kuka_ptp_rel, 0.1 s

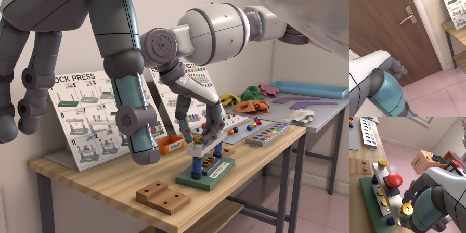R joints 147 23 -111 87 121 -113 -159, 712 -102 138, 1 -1 -100, -77 -64 0, 20, tips 22 37 152, 34 78 154, 8 77 154. L joints 132 85 -63 123 86 -88 37, 598 429 306, 0 0 -100, -100 0 0, 119, tips 22 14 152, 30 -130 154, 6 -130 154. Torso joints 268. Base. Camera 396 625 387, 45 -86 -24, -88 -47 2

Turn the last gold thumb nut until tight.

R: PTP_REL {A1 -0.49, A2 1.22, A3 0.06, A4 -1.58, A5 4.65, A6 2.48, A7 9.32}
R: GRIP(5.7)
